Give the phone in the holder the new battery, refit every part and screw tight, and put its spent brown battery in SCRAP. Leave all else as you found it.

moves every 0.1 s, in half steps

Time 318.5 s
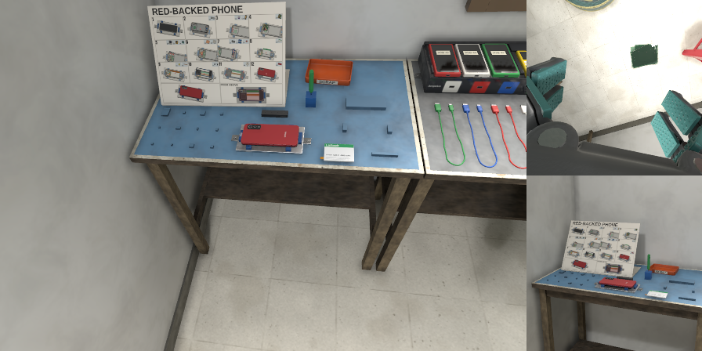C554 R601641222500600500430500429112e675589317

hold
R500496500
R500490500e500490500
R500480500e500478500
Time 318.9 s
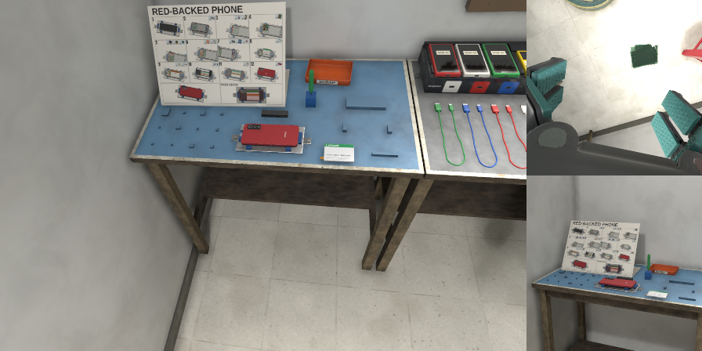C554 R601639222500600500430500429112e675588317

R500470498e500468500
R500462498e500462500
R500452500e500456500
R500444500e502452498
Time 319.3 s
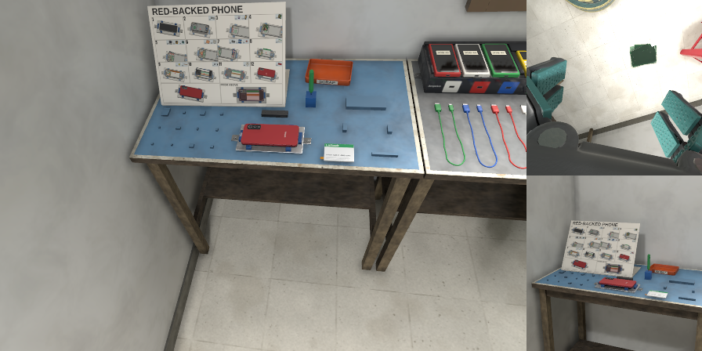C554 R601630222500600500430500429112e675580316

R500450500e502456498
R500458500e500460500
R500460500e500460500
R500462500e500460500
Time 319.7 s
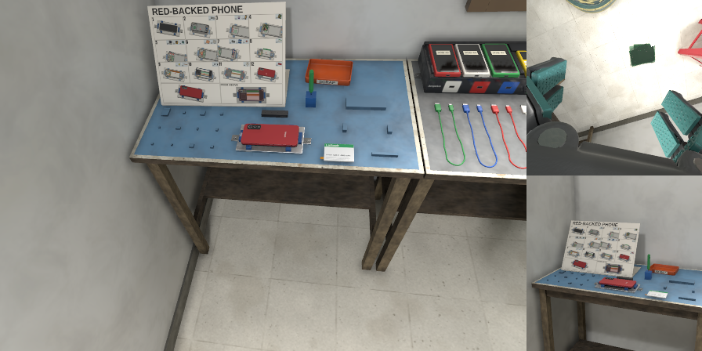C554 R601620222500600500430500429112e676570316

R502464500e500462502
R500460500e500460500
R500458500e500460500
R500460498e500460500
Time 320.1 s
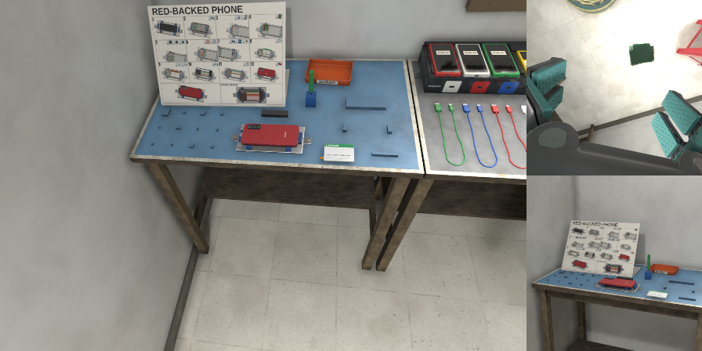C554 R601613222500600500430500429112e676562316

R500460500e500460500
R500460500e500460500
R500460500e500460500
R500462500e500460500
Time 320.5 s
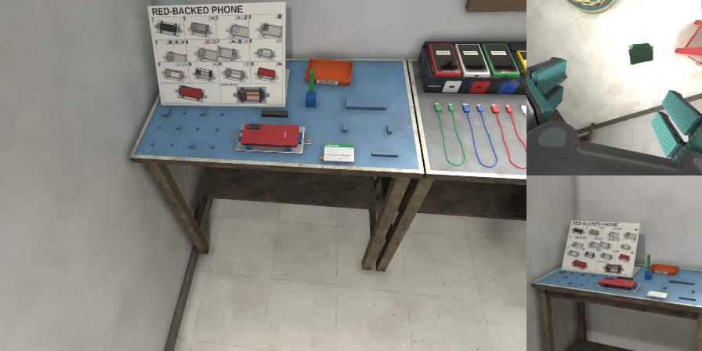C554 R601604222500600500430500429112e676553316

R500460500e500460500
R500460500e500460500
R500460500e500460500
R500460500e500462500
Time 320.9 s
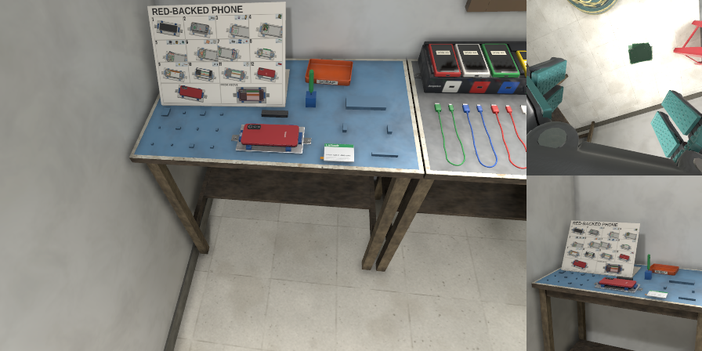C554 R601596222500600500430500429112e676545316

R500464498e500464500
R500464498e500464500
R502464500e500462502
R500464500e500462502
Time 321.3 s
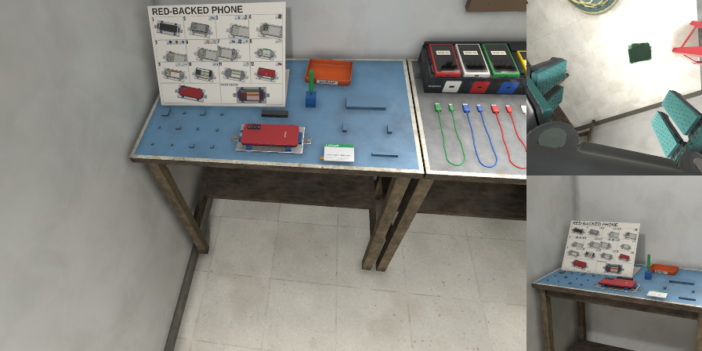C554 R601587222500600500430500429112e676537316

R500470500e498464502
R500480500e498474502
R500490500e500486502
hold
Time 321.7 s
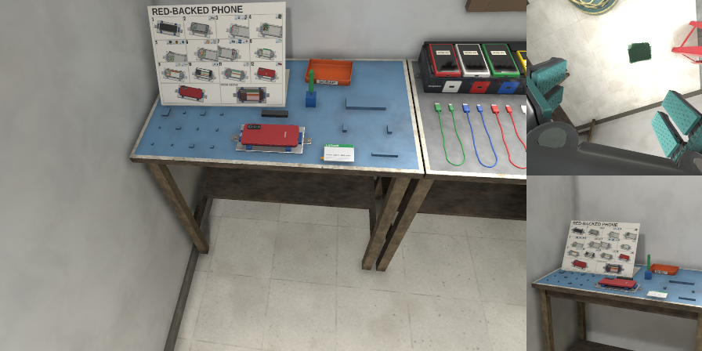C554 R601584222500600500430500429112e675531317

hold
hold
hold
B504500503
B513500511
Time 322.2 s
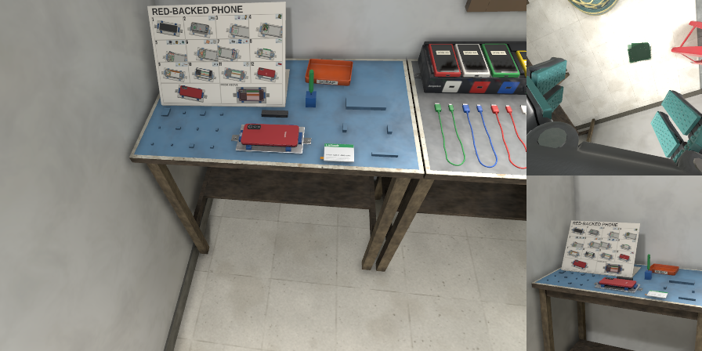C554 R600583221500600500430500428112e675531317

B525500522
R494502501 B537501531
B547502540
B554502546
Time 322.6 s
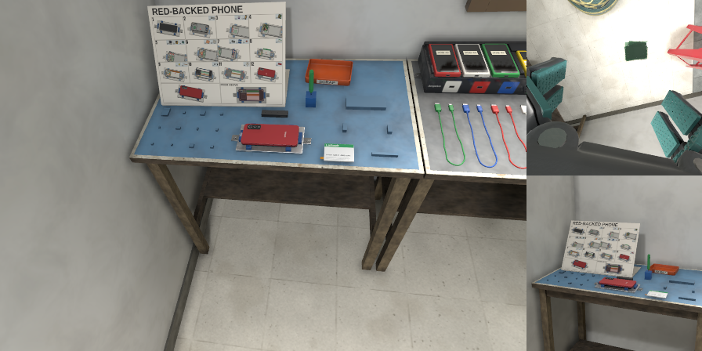C554 R586583218500600500438500422112e654531321

B559503549
R498500498 B563503553
B564503552
B562503550
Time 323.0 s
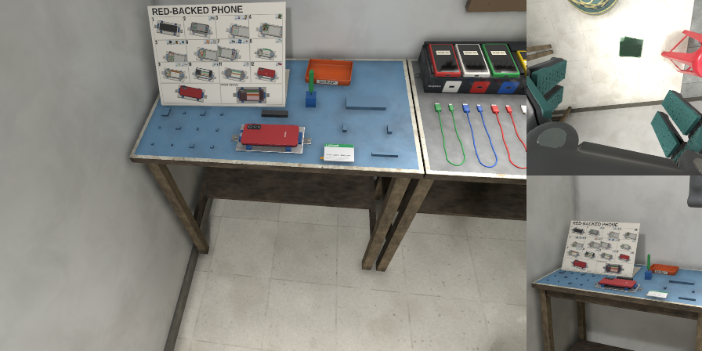C554 R565583212501600500451500413112e617531323

B557503548
B550502542
R504498498 B541502533
B531501525
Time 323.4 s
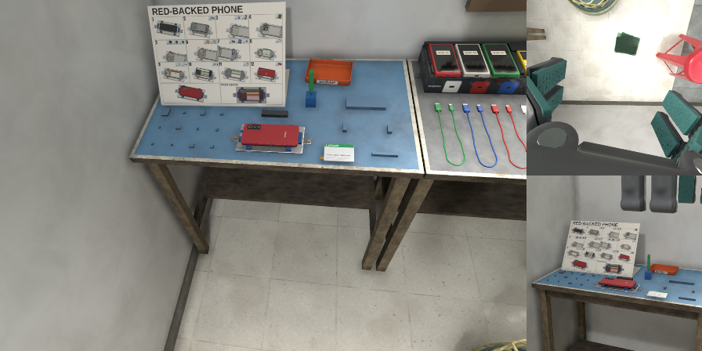C554 R550584204501600500461500408112e586531320

B519501514
R504498502 B508500504
B508500495
B518500486
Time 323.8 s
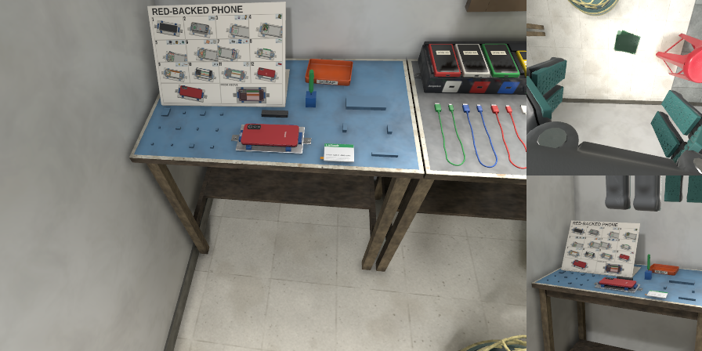C554 R547583206500600500462500408112e579531321

B530500477
B540499468
B550498459
B556498455
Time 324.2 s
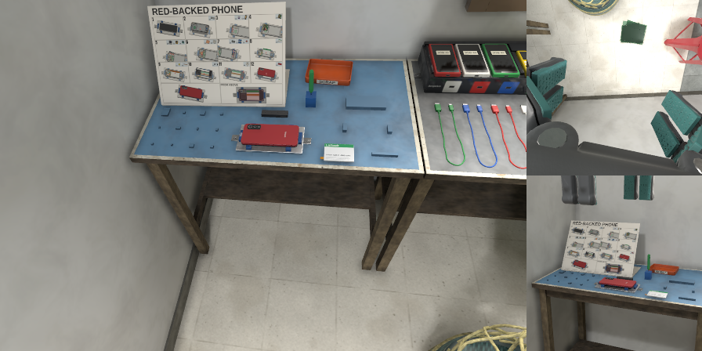C554 R526583228500600500452500412112e572531337

R500498504 B561498453
B563497451
B564497451
B562497454
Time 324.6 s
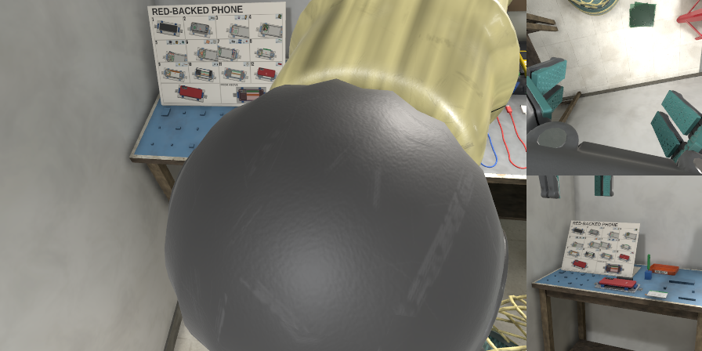C554 R501583263501600500440500420112e563531364

B556498458
B549498463
B541499469
R504498496 B530499477
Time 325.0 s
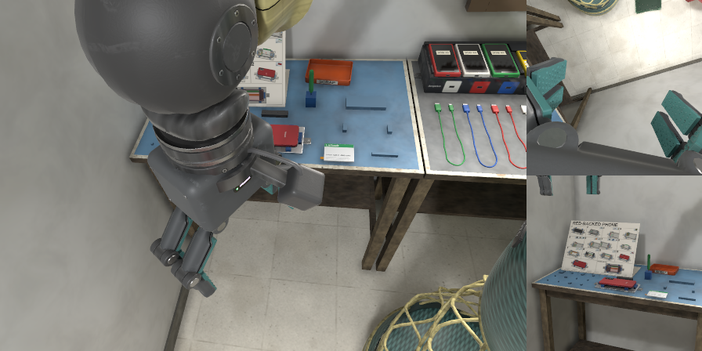C554 R487583290501600499432500426112e558531386

B518500486
R503498492
hold
hold
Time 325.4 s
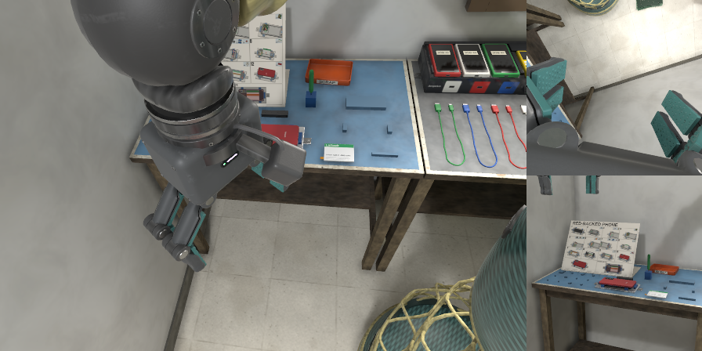C554 R485583294501600500431500428112e558531390

hold
hold
hold
hold
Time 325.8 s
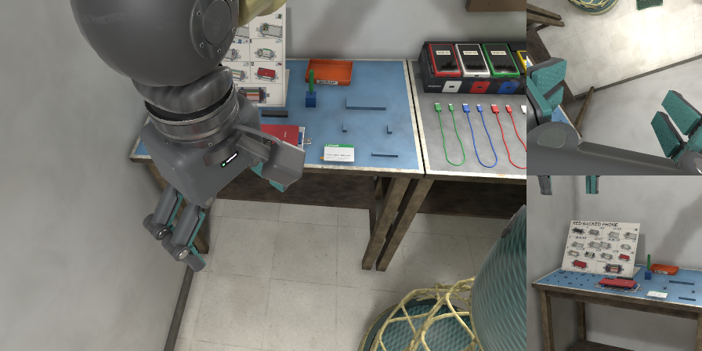C554 R485583294500600500431500427112e558531390

hold
hold
hold
R500500500
R497502508500504500500
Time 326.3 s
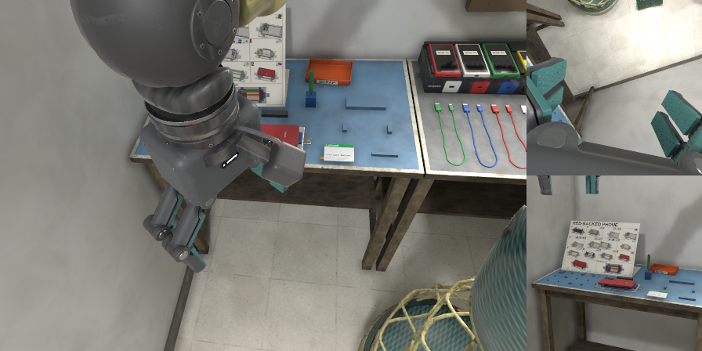C554 R485583293500600500431500427112e558531390

R490504519498512502500e503510514
R485506533498520502500e504518524
R480508546498526502500e505522533
R475512556498532502500e508526541
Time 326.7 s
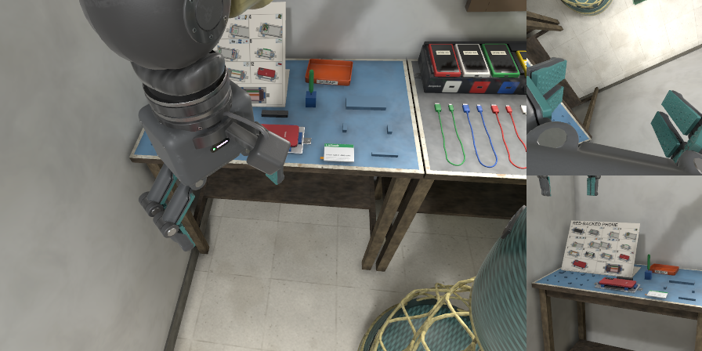C554 R483584299500600499424499435112e558534395

R472520566496538504500e510534547
R469526579496544504500e515540556
R470532592494550501500e517546560
R469538602494556501500e520552564
